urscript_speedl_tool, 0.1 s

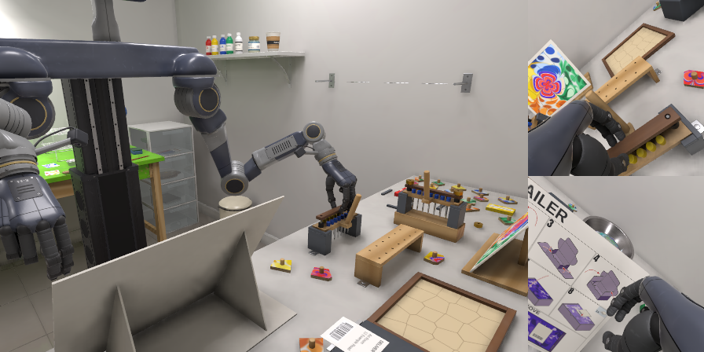R -318 276 455, 0 100 0, 70 0 -72, 20, tips 15 30 124, 24 64 125, 6 65 126, -10 41 66, -21 39 60. L 223 396 967, 0 100 0, -68 0 73, 16, tips 15 -32 124, 24 -63 125, 6 -62 125, -10 -42 56, -22 -42 51. Base. Camera 509, 0 29 96, 100 1 0

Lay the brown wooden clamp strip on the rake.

speedl(in_tool([0.000, 0.000, 0.000, 0.00, 0.00, 0.00]), a=5) # right
rq_move(202) # right
set_thumb([0.000, 0.000, 0.000]) # right
set_index([0.000, 0.000, 0.000]) # right
set_middle([0.000, 0.000, 0.000]) # right
set_ring([0.000, 0.000, 0.000]) # right
set_little([0.000, 0.000, 0.000]) # right
speedl(in_tool([-0.003, -0.001, 0.030, 0.00, 0.00, 0.00]), a=5) # left
rq_move(251) # left
set_thumb([0.000, 0.000, 0.000]) # left
set_index([0.000, 0.000, 0.000]) # left
set_middle([0.000, 0.000, 0.000]) # left
set_ring([0.000, 0.000, 0.000]) # left
set_little([0.000, 0.000, 0.000]) # left
set_base([0.000, 0.000, 0.00])
